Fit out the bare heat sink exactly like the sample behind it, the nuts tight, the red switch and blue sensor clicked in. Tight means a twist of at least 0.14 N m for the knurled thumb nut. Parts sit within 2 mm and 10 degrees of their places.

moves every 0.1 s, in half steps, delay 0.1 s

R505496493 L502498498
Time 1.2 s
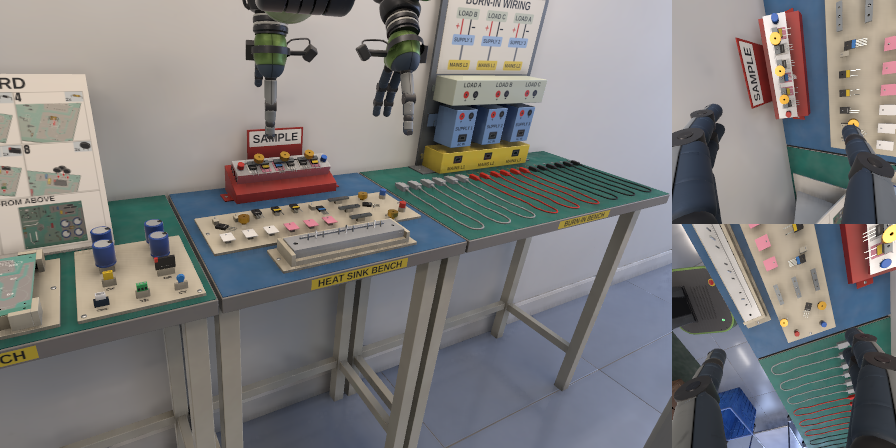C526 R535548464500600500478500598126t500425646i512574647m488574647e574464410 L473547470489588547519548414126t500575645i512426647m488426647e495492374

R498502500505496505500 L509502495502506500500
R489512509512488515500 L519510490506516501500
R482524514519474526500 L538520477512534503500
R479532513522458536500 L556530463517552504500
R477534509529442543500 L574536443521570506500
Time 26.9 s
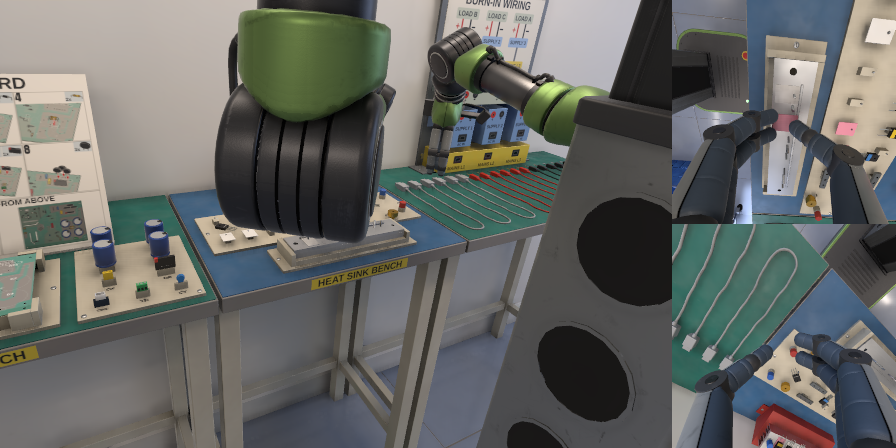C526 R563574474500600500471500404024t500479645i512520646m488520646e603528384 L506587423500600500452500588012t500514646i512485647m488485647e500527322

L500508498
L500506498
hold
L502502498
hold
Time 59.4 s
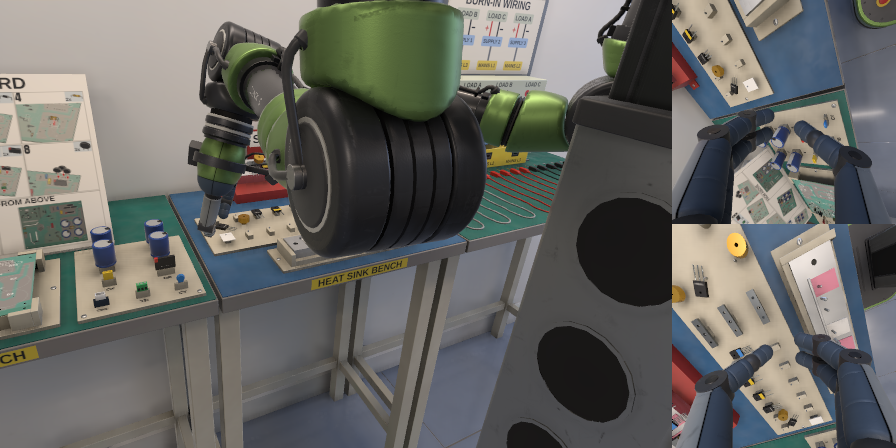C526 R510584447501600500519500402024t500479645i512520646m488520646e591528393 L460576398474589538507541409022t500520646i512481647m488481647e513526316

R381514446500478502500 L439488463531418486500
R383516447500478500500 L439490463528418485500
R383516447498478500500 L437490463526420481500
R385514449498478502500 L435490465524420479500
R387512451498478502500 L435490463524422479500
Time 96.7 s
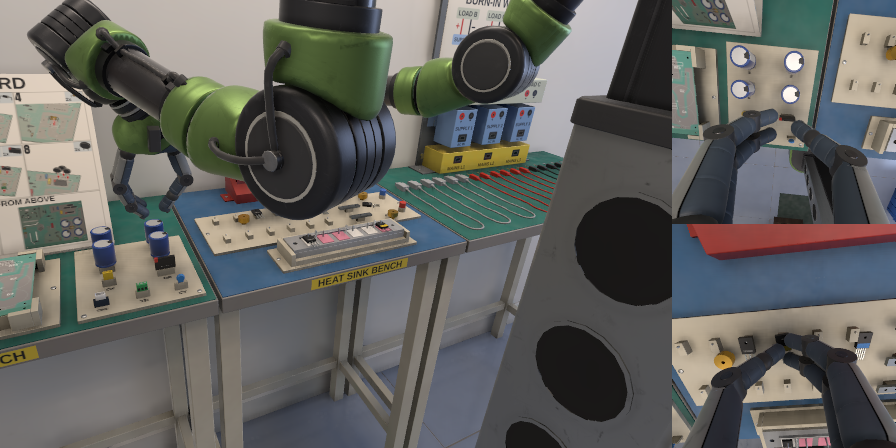C526 R481594459500600500588500548000t500492645i512509647m488505646e563517417 L441573401490599511588504548014t500516646i512485647m488485647e502529338

hold
R502500498
R502498498
R502494498
R502492498
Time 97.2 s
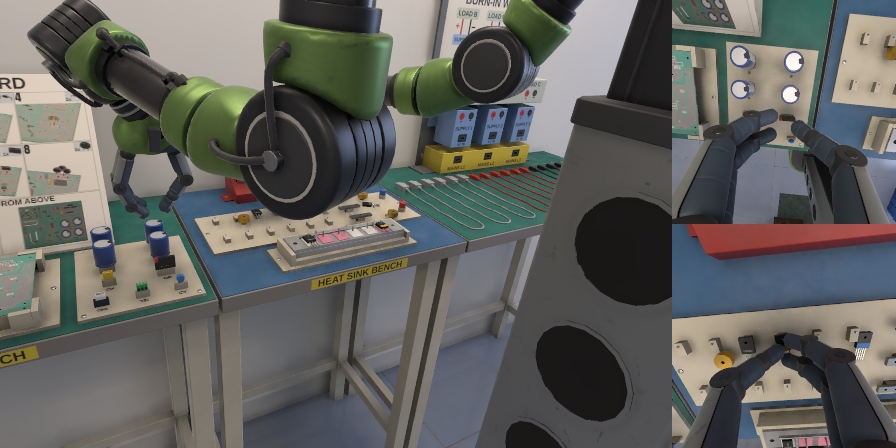C526 R481594458500600500588500548000t500492645i512509647m488503645e563517417 L441573401490599511588504548014t500516646i512485647m488485647e502529338

R502486498
R504482496
R511482489
R520482478
R532482460500502500500
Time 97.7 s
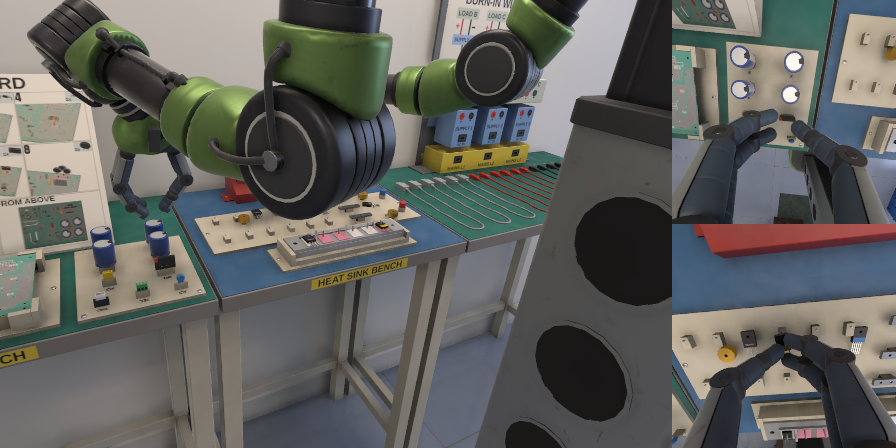C526 R482591457500600500588500548000t500492645i512509647m488503645e565519415 L441573401490599511588504548014t500516646i512485647m488485647e502529338

R542480443
R557478423500504500500
R568476409500504500500
R573476403500506500500
R571478405
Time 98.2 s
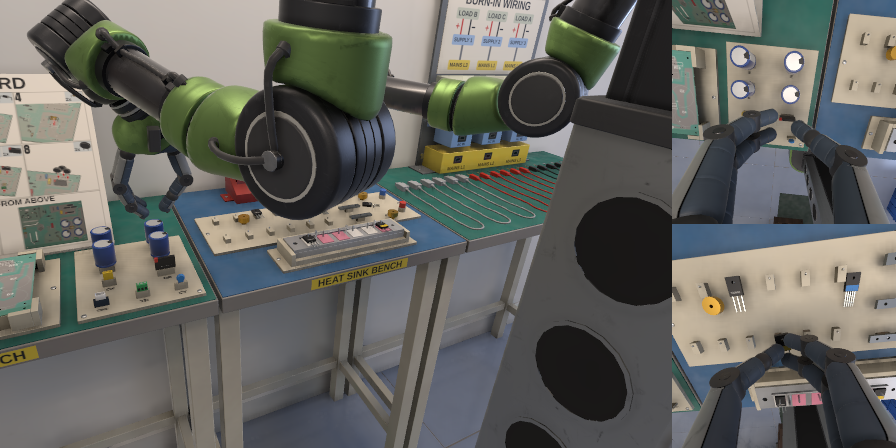C526 R493587440500600500589500545000t500492645i512509647m488503645e581526401 L441573401490599511588504548014t500516646i512485647m488485647e502529338

R562484414500504500500
R556492425500504500500
R543496439
R535500454
R523502469
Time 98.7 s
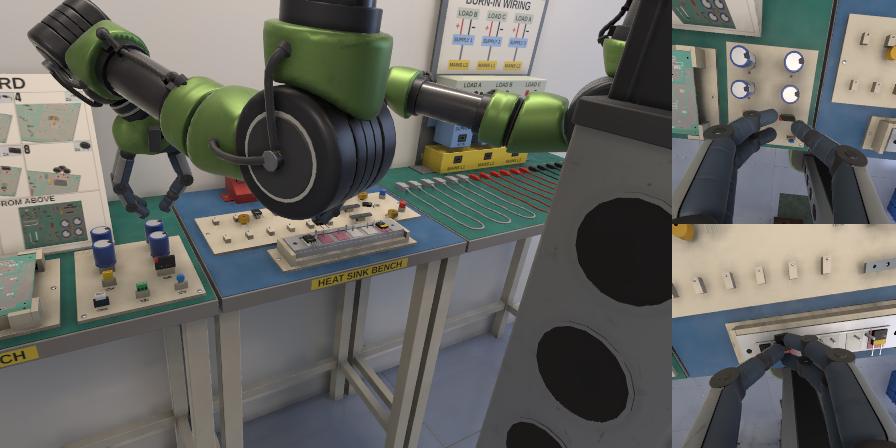C526 R504585425500600500590500543000t500492645i512509647m488503645e596529391 L441573401490599511588504548014t500516646i512485647m488485647e501529338

R514504482
R507504491
R504504496
hold
R502502500500502500500
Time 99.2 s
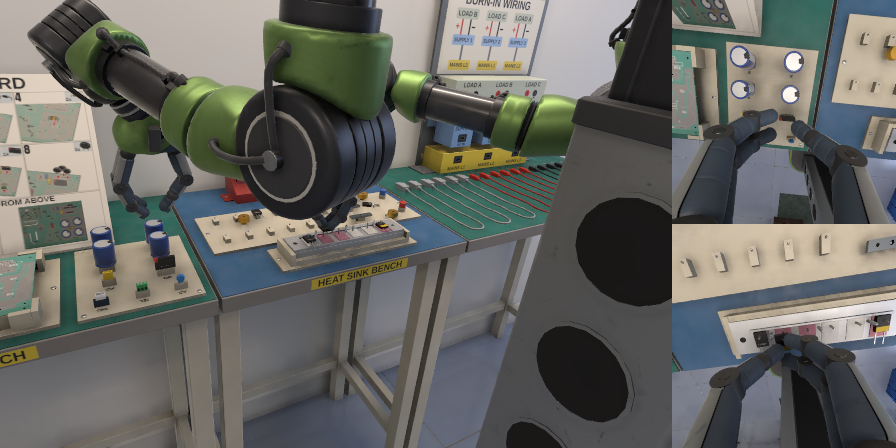C526 R506586423500600500590500543000t500492645i512509647m488503645e598529390 L441573401490599510588504548014t500516646i512485647m488485647e501529338

hold
hold
R502500498
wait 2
R502500500
R502502500
R502504500500502500500
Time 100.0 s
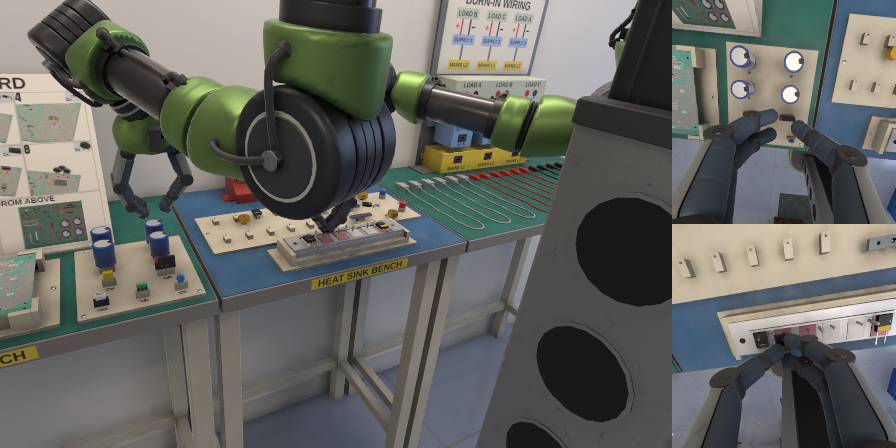C526 R506586423500600500591500542000t500492645i512509647m488503645e598529390 L441573401490599511588504548014t500516646i512485647m488485647e501529338

R502506500
R502506500
R502506500
hold
hold
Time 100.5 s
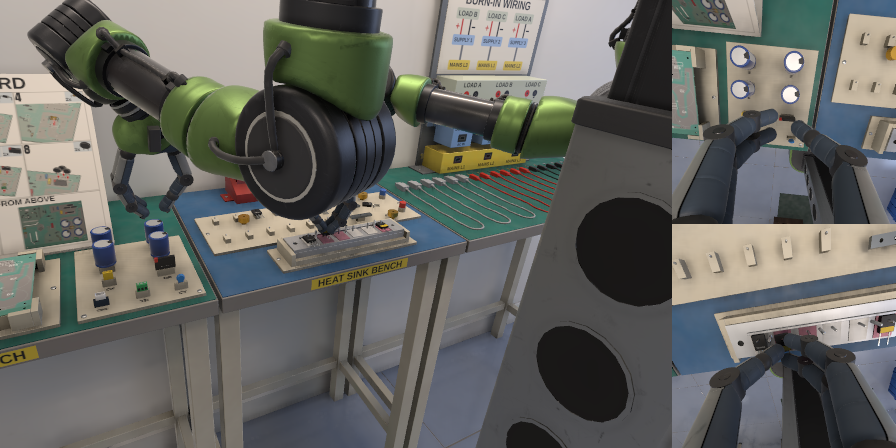C526 R506588423500600500591500542000t500492645i512509647m488503645e598529390 L441573401490599511588504548014t500516646i512485647m488485647e501529338

hold
R502504500
R502508498
R502510498
R502510498
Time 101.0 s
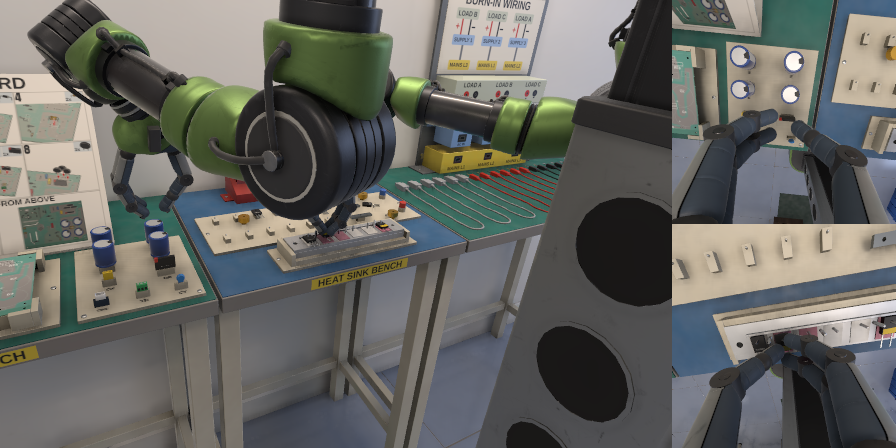C526 R506589423500600500591500541000t500492645i512509647m488503645e598529390 L441573401490599511588504548014t500516646i512485647m488485647e501529338

hold
hold
hold
hold
Rt500503499i500495498m500501500 L500498496
Rt500499500i500500499m500505501 L497498494500500498500
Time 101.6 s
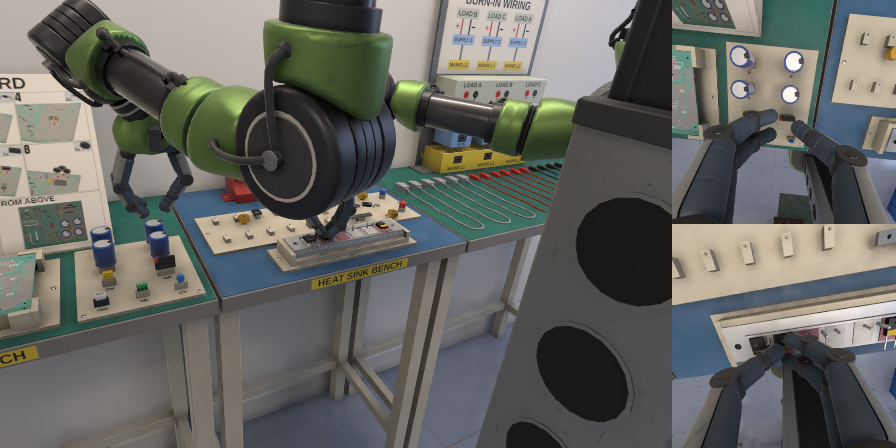C526 R506590423500600500591500542000t500492645i512509647m488504645e598529390 L441573401490599510588504548014t500516646i512485647m488485647e501529338

R502498500t500494500i500505499m500510501 L495498491502500502500
R502496500t500492500i500506499m500510501 L492498487505500505500
R502494500i500506500m500508501 L488496481507500509500
R500492500t500494501 L483496476507500509500
R500488500t500495501 L478496470505500511500
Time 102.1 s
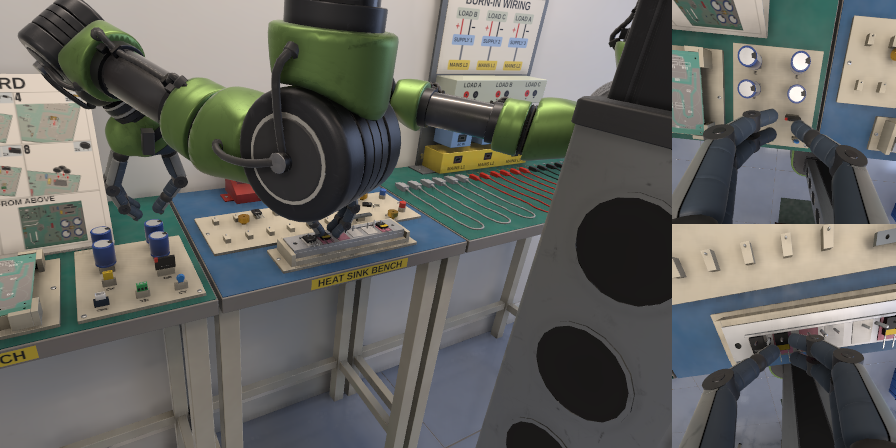C526 R506589423500600500591500542012t500485645i512514646m488514647e598529390 L438572398486598514588505548014t500516646i512485647m488485647e503529337

R498486500t500496501 L476498469503500512500
R495484505t500498501 L479498472
R485482512t500501500 L483500478
R471486528500498500500t500502500 L490498487500500502500
R453492542
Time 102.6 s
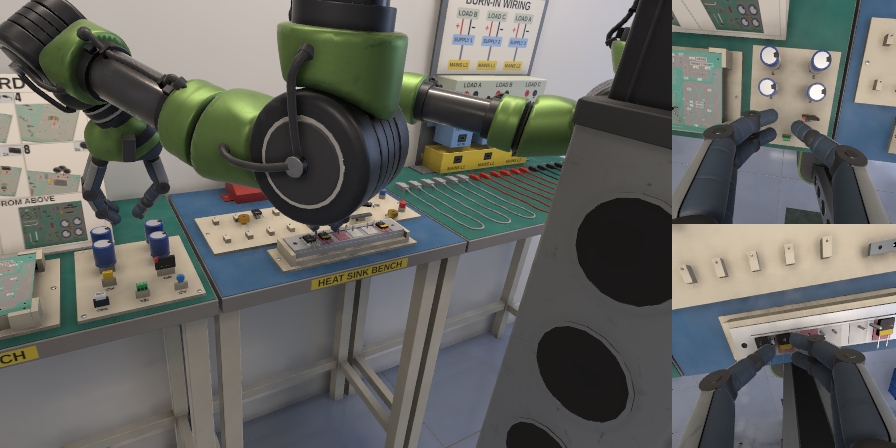C526 R503586425500600500591500542015t500483646i512515646m488515647e596529391 L433572393481597516587509548014t500516646i512485647m488485647e504529336

R431500561500496500500
R414504575500496500500
R405510582500494500500
R407512581
R414514575500496502500
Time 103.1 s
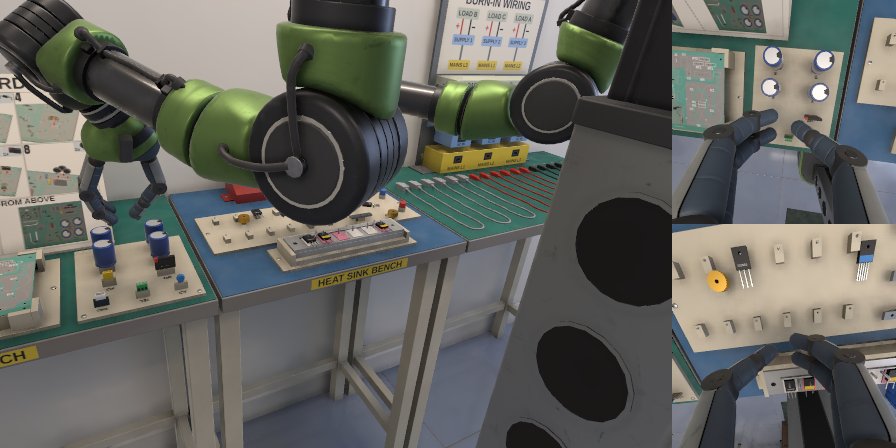C526 R485588441501600499589499545014t500484646i512515646m488515647e575524404 L433572393481597516587509548014t500516646i512485647m488485647e504529336

R425512565500496502500
R440510551
R455506542
R471506528502498502500
R486506516
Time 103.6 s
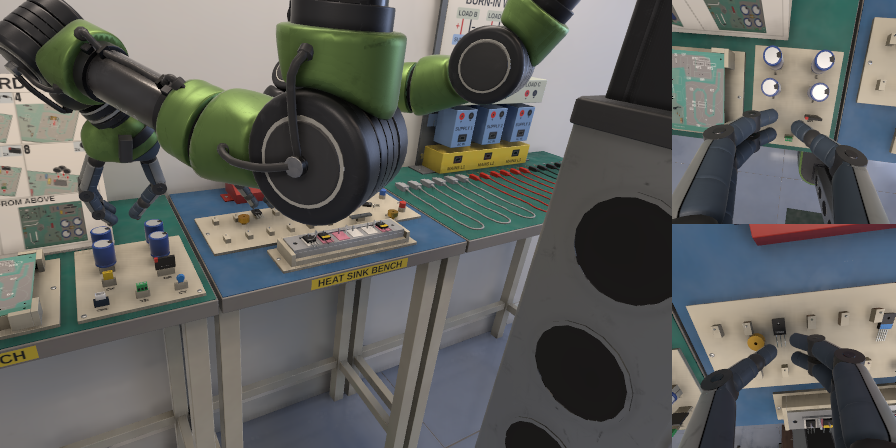C526 R472590452501600499588500547014t500484646i512515646m488515647e559516415 L433572392481597516587509548014t500516646i512485647m488485647e505529336

R495506507
R500506502
hold
hold
hold
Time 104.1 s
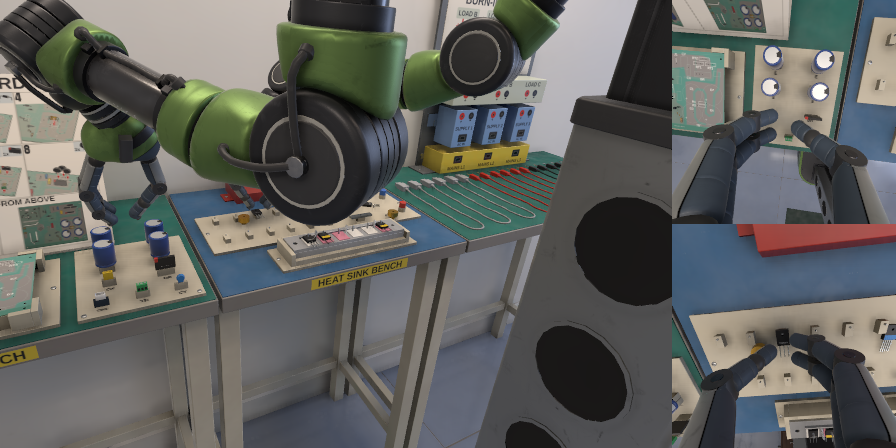C526 R471591453500600500588500547014t500484646i512515646m488515647e558514416 L433572392481597516587509548014t500516646i512485647m488485647e505529336

R502500498
hold
hold
R502498500
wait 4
R504496500
hold
hold
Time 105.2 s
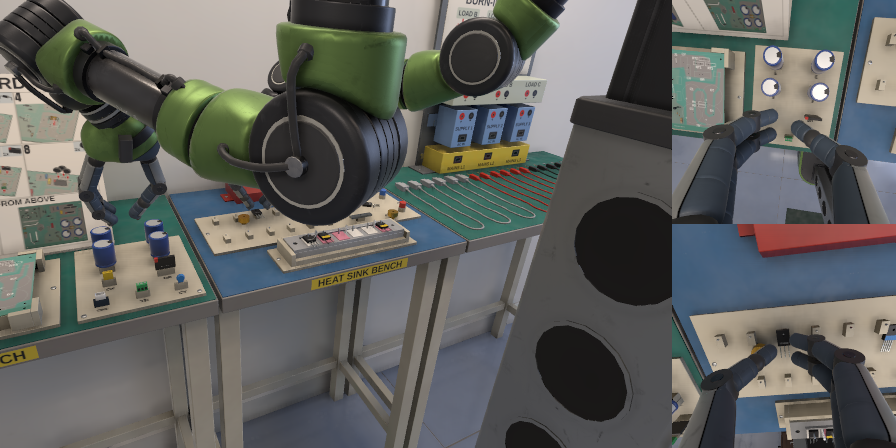C526 R471591453500600500588500547014t500484646i512515646m488515647e558515416 L433572392481597516587509548014t500516646i512485647m488485647e504529336

hold
R502504500
R502508500500498500500
R502512500
R502512500
R504510500
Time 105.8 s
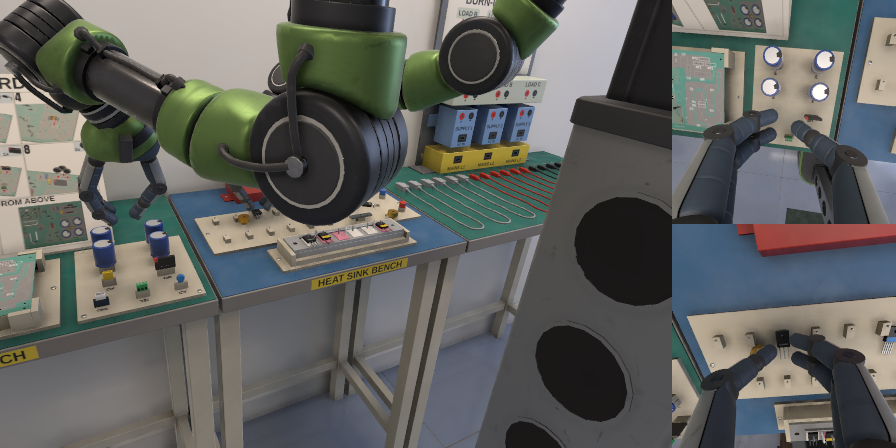C526 R471593453500600500588500548014t500484646i512515646m488515647e557514417 L433572392481597516587509548014t500516646i512485647m488485647e505529336

R504506500
R504504500
hold
hold
hold
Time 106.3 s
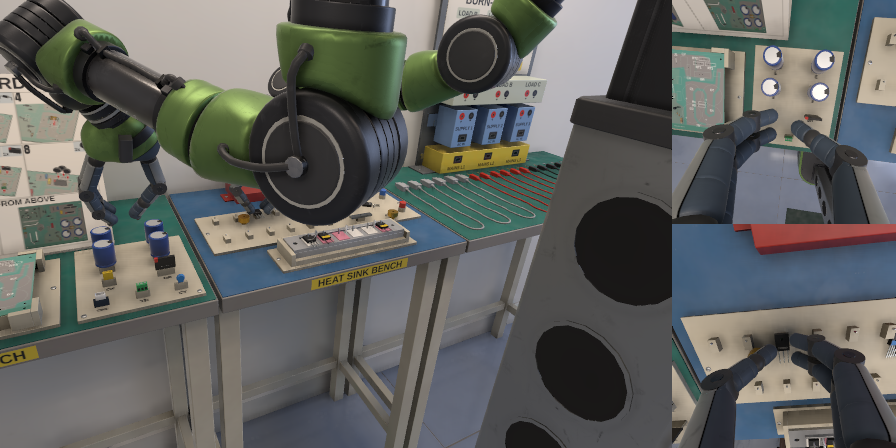C526 R471595453500600500588500548014t500484646i512515646m488515647e557514417 L433572392481597516587509548014t500516646i512485647m488485647e505529336

Rt500505500i500496500m500496500
Rm500495500
Rt500505500i500495500m500495500
Rt500505500i500495500m500495500
Rt500505500i500495500m500495500
Rt500506500i500495500m500494500
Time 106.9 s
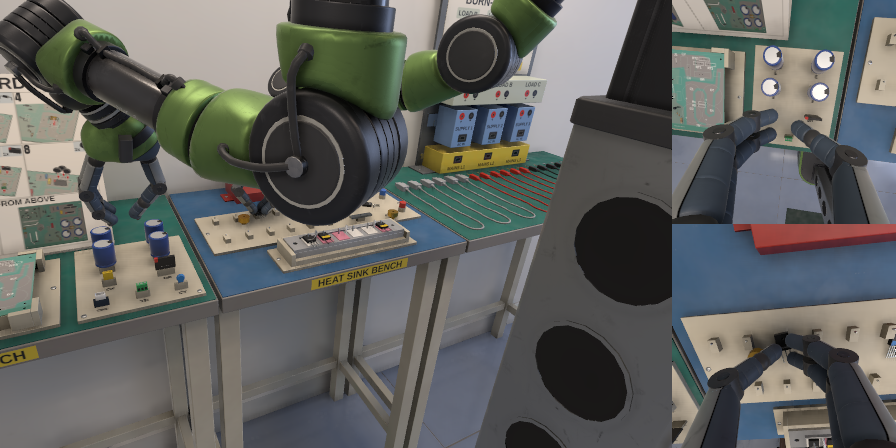C526 R471594453500600500588500548002t500491646i512509647m488509647e557514417 L433572392481597516587509548014t500516646i512485647m488485647e505529336

Rt500501499i500499499m500498499
Rt500503498i500497498m500498498
Rt500505497i500496498m500498498
hold
hold
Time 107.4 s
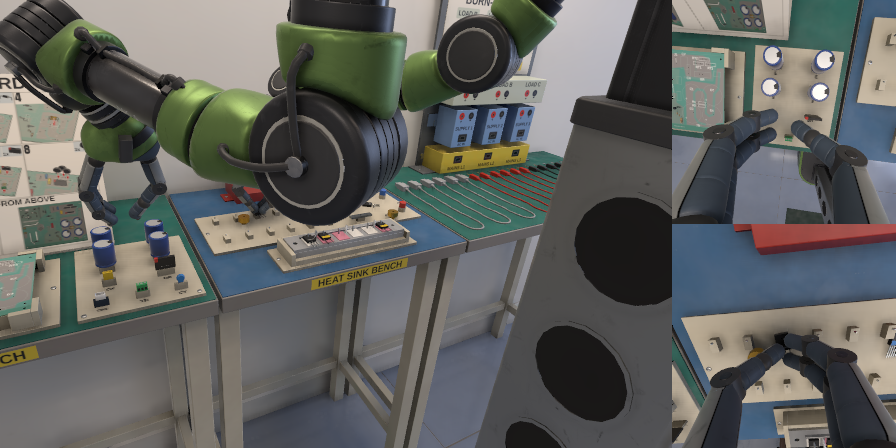C526 R471594453500600500588500548000t500492645i512509647m488505645e557514417 L433572392481597516587509548014t500516646i512485647m488485647e504529336

R504498500i500495498
R504496500
R502494500
R502490500
R502486500
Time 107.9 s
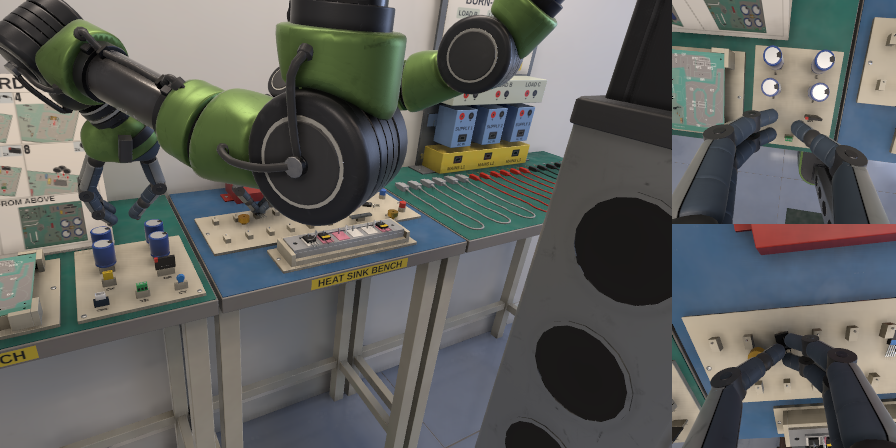C526 R471594453500600500588500548000t500493645i512510647m488505645e557514417 L433572392481597516587509548014t500516646i512485647m488485647e504529336

R506484497
R513482492
R527484487500502500500
R544484479
R563484470500504500500
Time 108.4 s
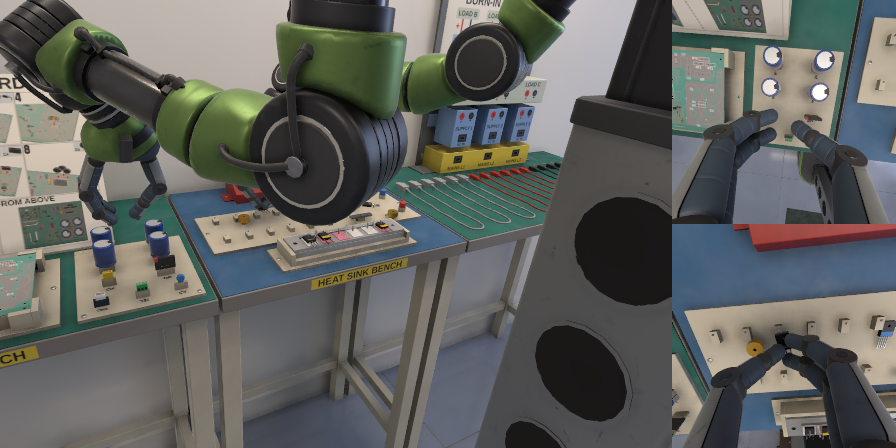C526 R475591452500600500588500547000t500493645i512510647m488505645e562517414 L433572392481597516587509548014t500516646i512485647m488485647e505529336

R584482462500504500500
R601478454500504500500
R612478446500504500500
R616478444500506500500
R614482446500506498500
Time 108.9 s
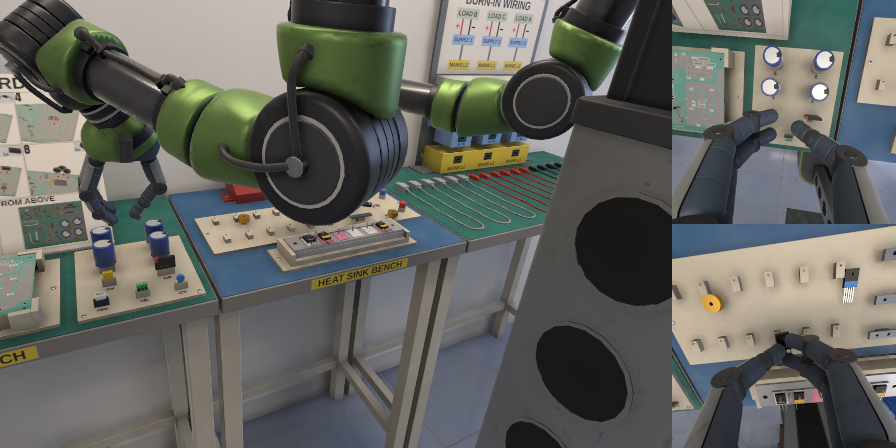C526 R496586441499600500590500544000t500493645i512510647m488505645e583527400 L433572392481597516587509548014t500516646i512485647m488485647e504529336

R607486451500506498500
R595492455498504498500
R582496460498504500500 L502500500
R567500468
R552500476500502500500
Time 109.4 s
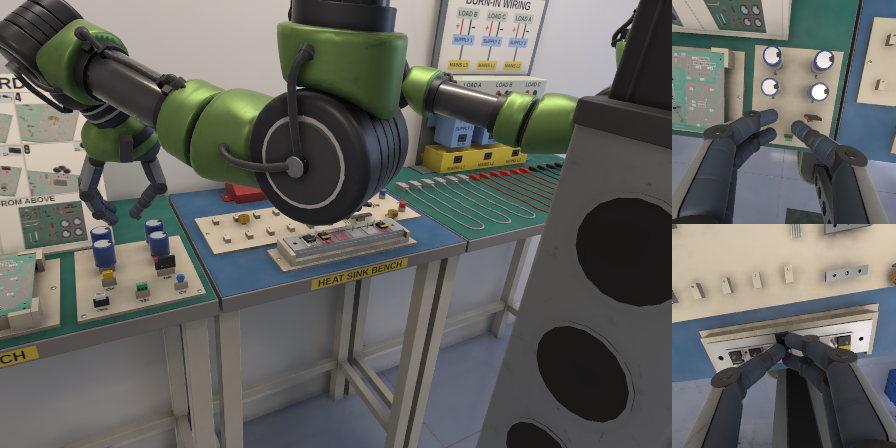C526 R515584432499600500591501541000t500493645i512510647m488505645e601529388 L433572393481597516587509548014t500516646i512485647m488485647e504529336

R532502484500502498500
R519504492
R509506495
hold
R502502498
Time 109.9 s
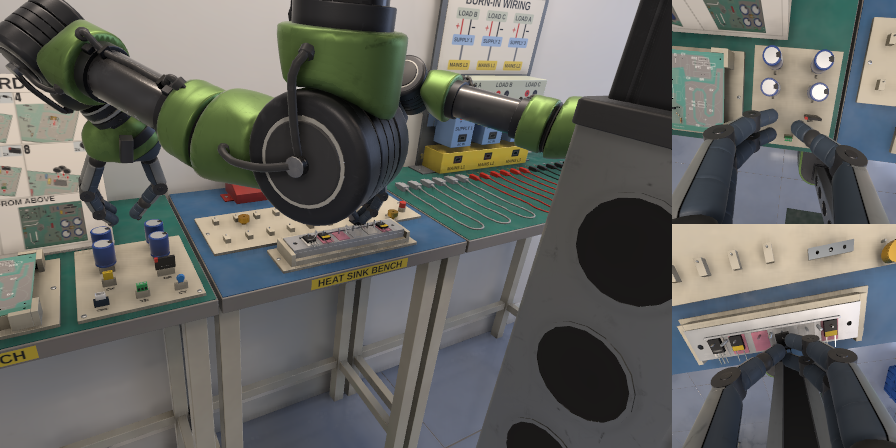C526 R520585430500600500591500540000t500493645i512510647m488505645e605528385 L433572393481597516587509548014t500516646i512485647m488485647e504529336

hold
hold
R502500500
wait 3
R500500498500502500500
R500502498500504500500
R500504498
R500506500500504502500
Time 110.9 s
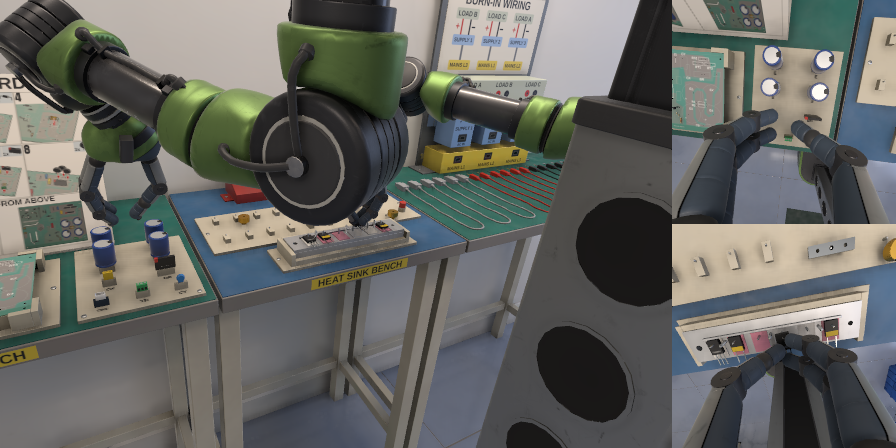C526 R520586430501600499592500539000t500493645i512510647m488505645e605528385 L433572393481597516587509548014t500516646i512485647m488485647e504529336

R500506500
R502506500
hold
hold
hold
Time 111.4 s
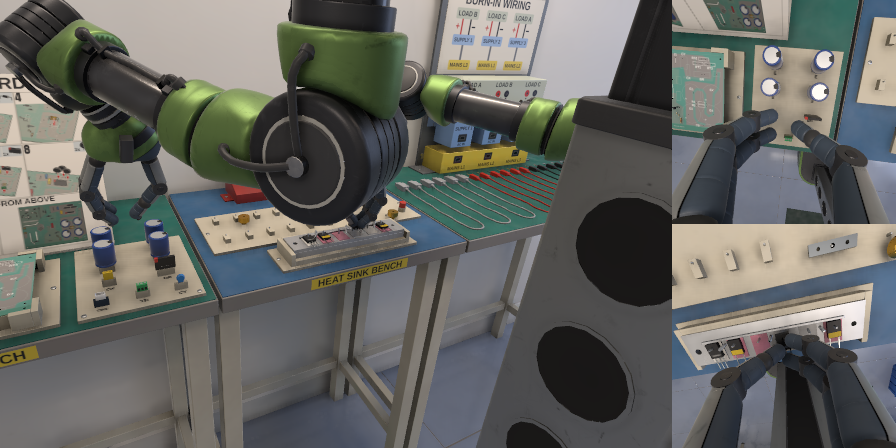C526 R519587430500600499593500538000t500493645i512510647m488505645e605528385 L433572393481597516587509548014t500516646i512485647m488485647e504529336

hold
hold
R500502500
hold
hold
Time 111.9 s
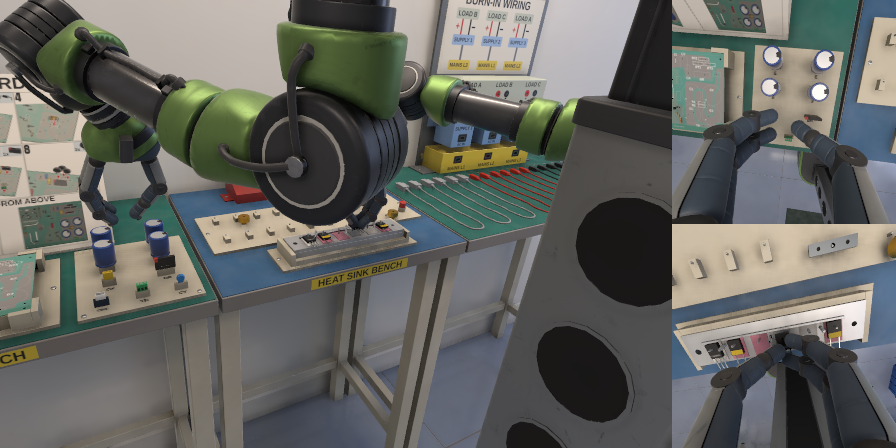C526 R519588430500600499593500538000t500493645i512510647m488505645e605528385 L433572393481597516587509548014t500516646i512485647m488485647e504529336

hold
R502504500
R502508498
R502512498
R502510498
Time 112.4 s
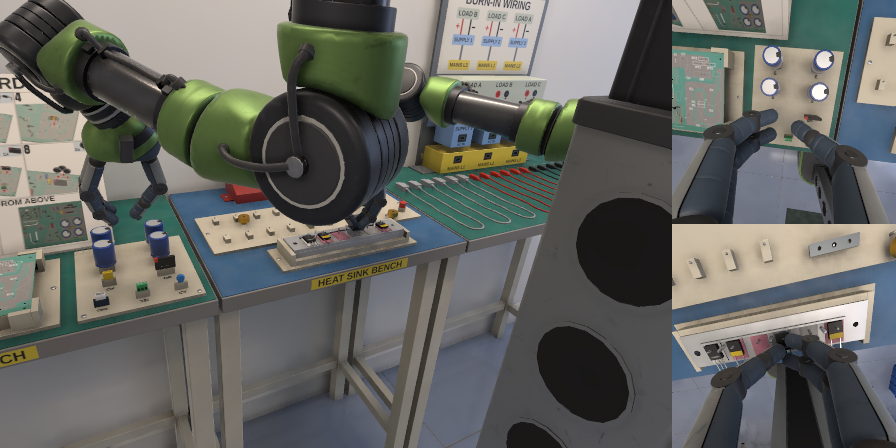C526 R519589430500600500593500538000t500493645i512510647m488505645e605528385 L433572393481597516587509548014t500516646i512485647m488485647e504529336

R502506500
hold
hold
Rt500504498i500495498
Rt500500499i500499498m500503500
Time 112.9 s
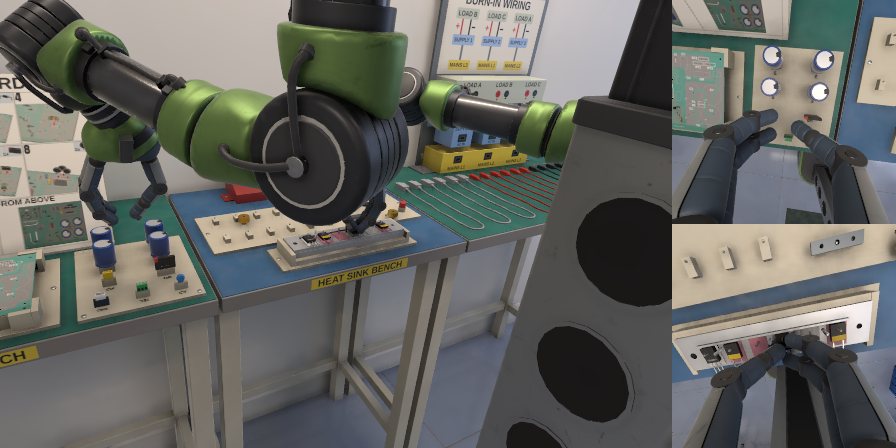C526 R519590430500600500593500538000t500493645i512510647m488505645e605528385 L433572392481597516587509548014t500516646i512485647m488485647e504529336

Rt500492500i500505499m500510501
Rt500487501i500510500m500515502
Rt500487501
Rt500487502
Rt500490501
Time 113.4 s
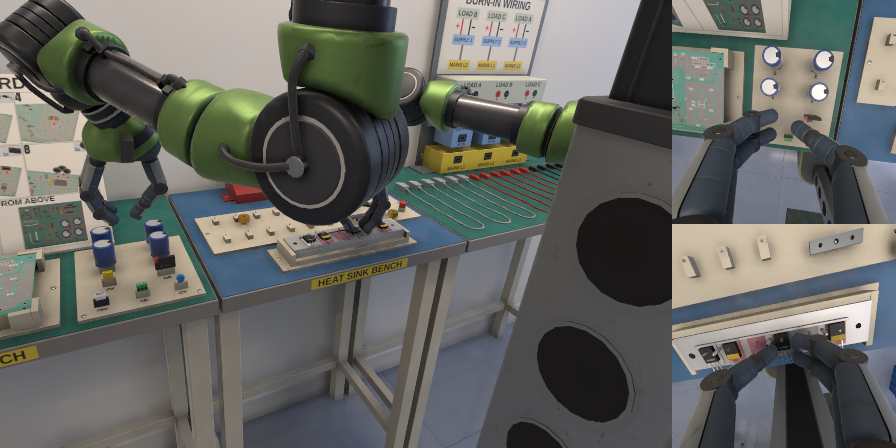C526 R520590430500600499593500538021t500481645i512519647m488519647e605528385 L433572393481597516587509548014t500516646i512485647m488485647e504529336

hold
Rt500499500
R502498498t500501500
R502496498
R502494498t500502500
R502492498
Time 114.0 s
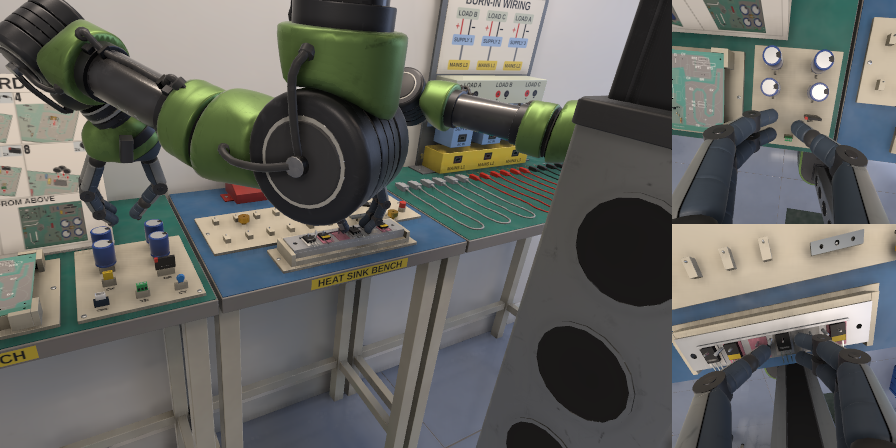C526 R519589430500600500593500538025t500477646i512520647m488520647e605528385 L433572393481597516587509548014t500516646i512485647m488485647e504529336

R502490500
R502488500
R502482502502502498500
R503478508502502496500
R507480523501506492500
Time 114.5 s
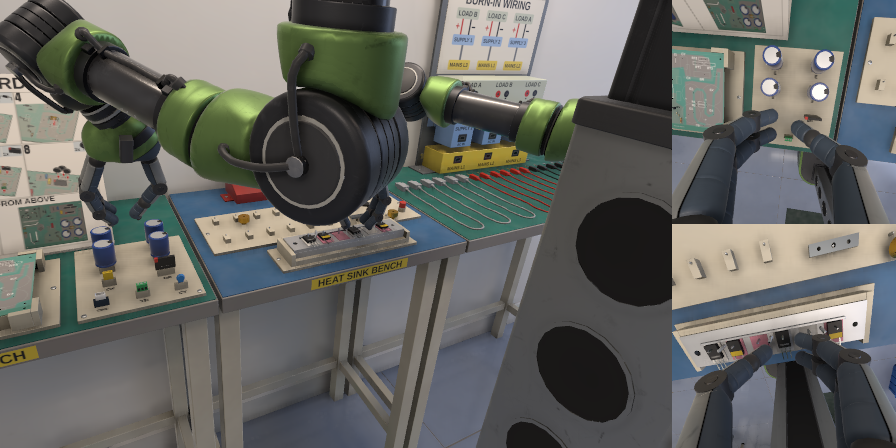C526 R520587430500600500593500537024t500478646i512520647m488520647e605528385 L433572393481597516587509548014t500516646i512485647m488485647e504529336

R513486545501512488500
R523494572500518484500
R529498593501524478500
R531502609503528475500
R532504615505530473500
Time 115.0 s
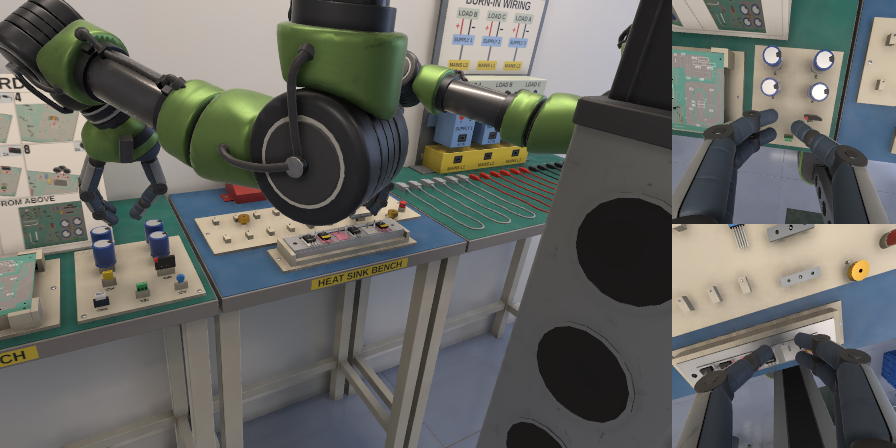C526 R524585444512599499596489526024t500479646i512520647m488520647e597529392 L433572393481597516587509548014t500516646i512485647m488485647e504529336

R533508613507528473500
R533512609507528475500
R530512597508524481500
R526510584507520489500
R522508566505516495500
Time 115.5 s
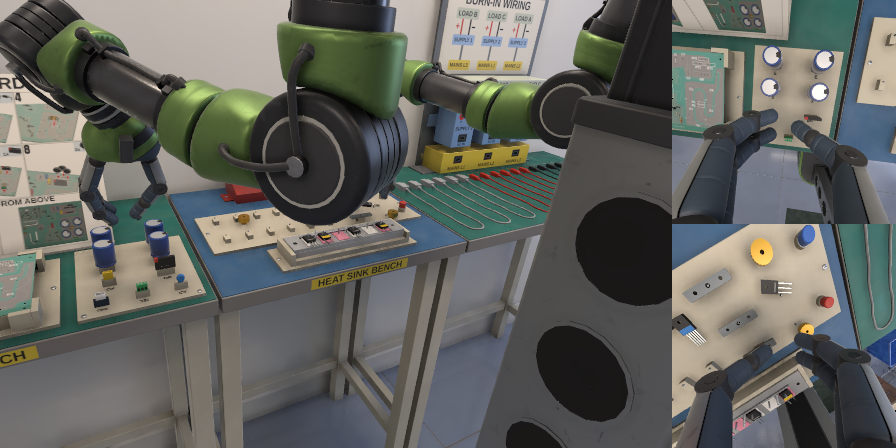C526 R531587467529596499596471506024t500479646i512520647m488520647e587527404 L433572393481597516587509548014t500516646i512485647m488485647e504529336

R518508550506512499500
R512506533504508500500
R508508517
R503506506502502500500
R500506500
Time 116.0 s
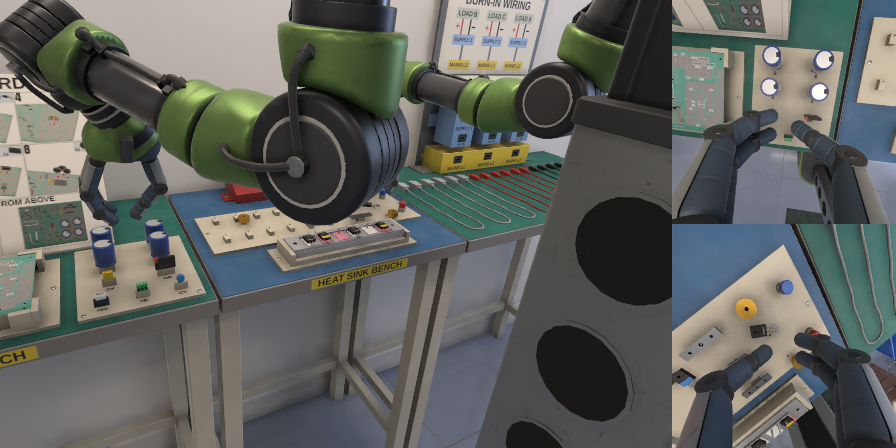C526 R534589476530595499595470498024t500479646i512520647m488520647e586526408 L433572393481597516587509548014t500516646i512485647m488485647e505529336

hold
R502502498
hold
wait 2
R500502504
R501506508
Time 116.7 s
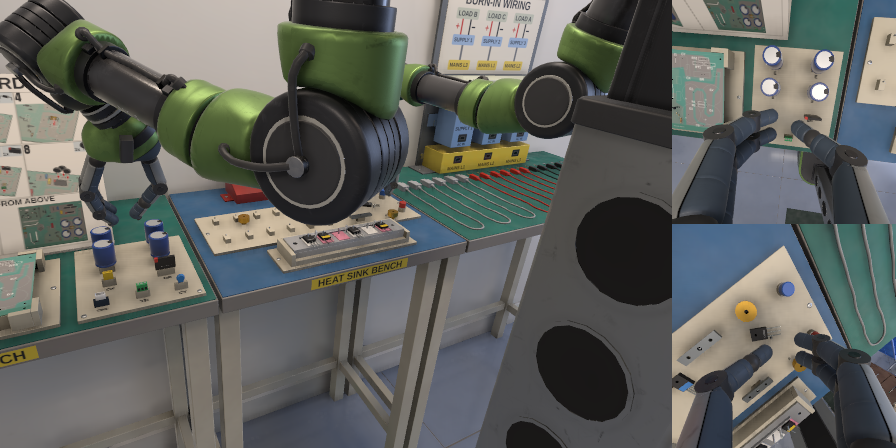C526 R534590476530595499595470497024t500479646i512520647m488520647e586526407 L433572393481597516587509548014t500516646i512485647m488485647e505529336

R502510514
R502514514
R501516512
R501518506
R500516502
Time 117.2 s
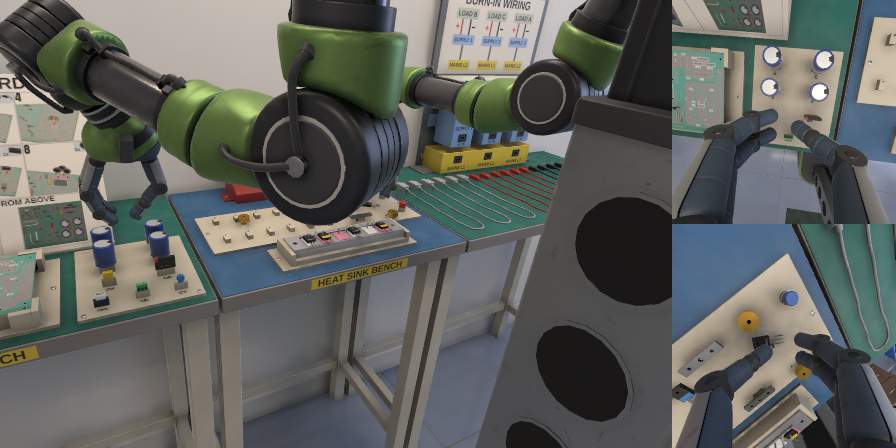C526 R534593479530595499595470498024t500479646i512520647m488520647e585525410 L433572393481597516587509548014t500516646i512485647m488485647e505529336

R502512500
R504506502
R507504505
R511502509
R513502511
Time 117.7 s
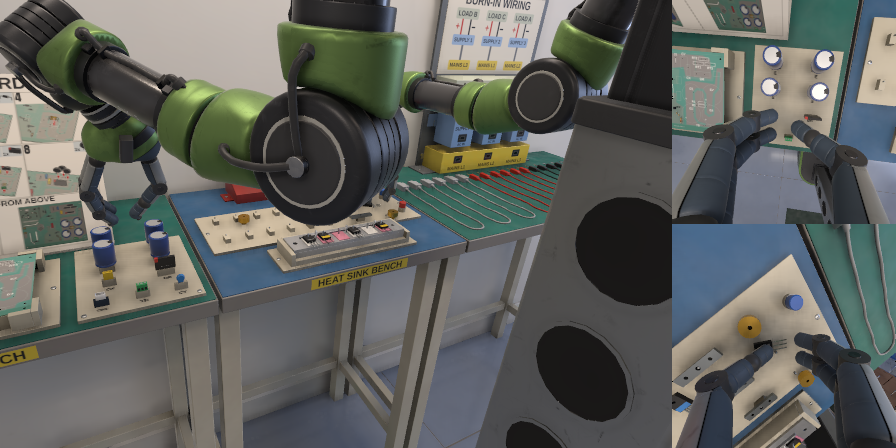C526 R534595480530596499595470497023t500480645i512520647m488520647e584525410 L433572392481597516587509548014t500516646i512485647m488485647e505529336

R515502508
R513502507
Rt500498501
hold
R504502500
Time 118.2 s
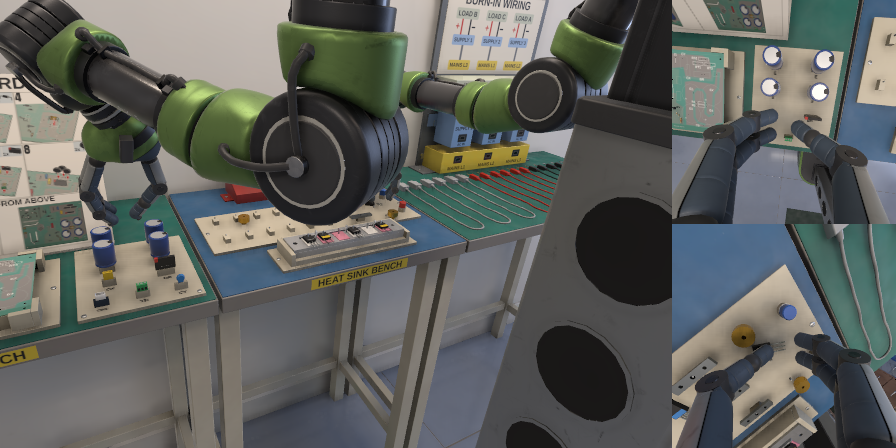C526 R536595482529596499596471497023t500480645i512520647m488520647e585525411 L433572393481597516587509548014t500516646i512485647m488485647e504529336

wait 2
R504500500t500497501
R504496500
R504488500
R502482498
R502472498t500500499
R502468498t500501500
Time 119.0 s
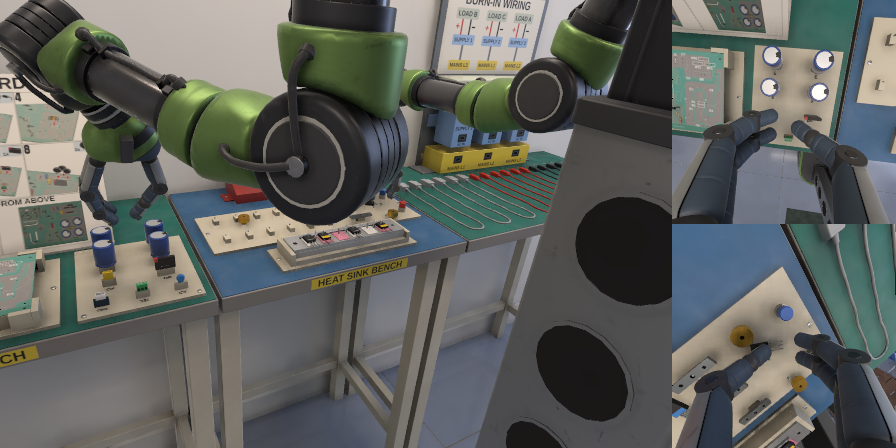C526 R536593482530595499595470497026t500477646i512520647m488520647e585525411 L433572393481597516587509548014t500516646i512485647m488485647e505529336

R502474498
Rt500501500
hold
hold
hold
hold
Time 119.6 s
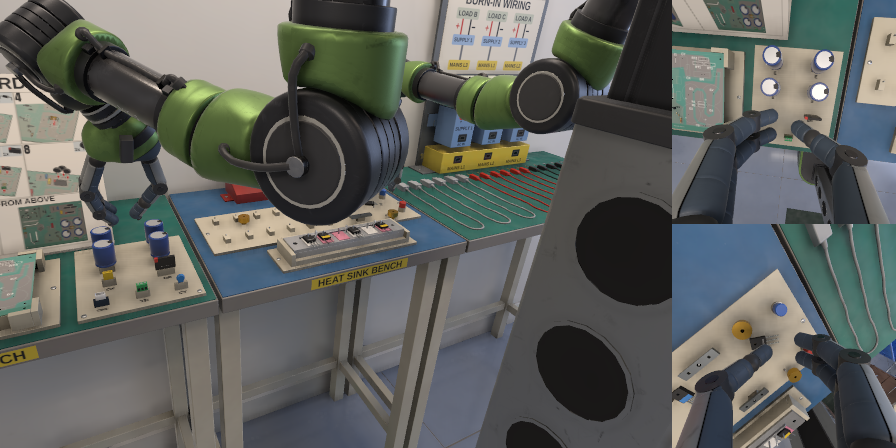C526 R536589482530595499595470497024t500479646i512520647m488520647e585525410 L433572393481597516587509548014t500516646i512485647m488485647e505529336

R504498500 L504498500500502500500
R508498499500500502500 L506498501498504502500
R514496500 L509500505498508504500
R522494499500500504500 L511500507501514506500
R532492498501500506500 L515500510504520514500
R544490497499500508500 L522498514507528521500
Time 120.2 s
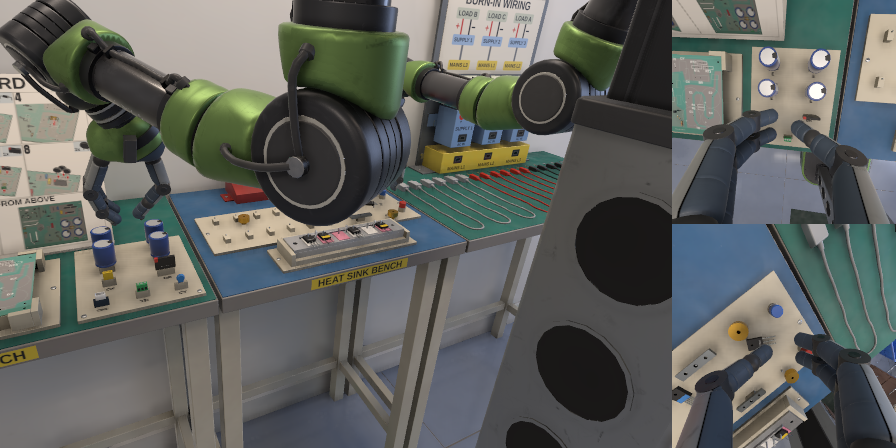C526 R538589482528596499596472497024t500479646i512520647m488520647e587526409 L435572394480597517590512543014t500516646i512485647m488485647e506529335

R564484496499500510500 L533500524505542528500
R586480498499500512500 L544502531502558530500
R608476497500500516500 L553504542496570531500
R621472498500500520500 L558506546492576531500
R629470497500500520500 L558506550492580533500
